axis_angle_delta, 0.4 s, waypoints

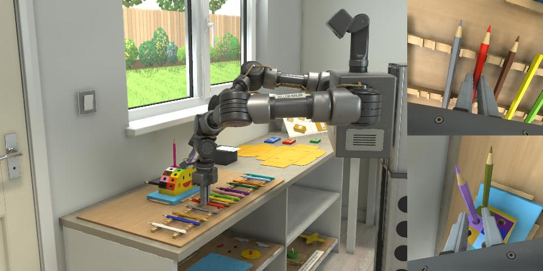R 687 -125 127, 55 -23 -80, -83 -15 -53, 22. L 585 129 42, 2 0 -100, -36 -93 0, 9. Base. Camera 284 1664 614, 19 -96 -20, -98 -19 -2

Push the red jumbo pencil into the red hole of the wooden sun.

right position: -6.3 2.5 -1.3; rotation: 0.00 0.78 0.62 28.7
left position: 5.7 0.9 5.0; rotation: -0.14 -0.49 0.86 28.8; gripper: 0.0
base: 0.0 0.0 0.0
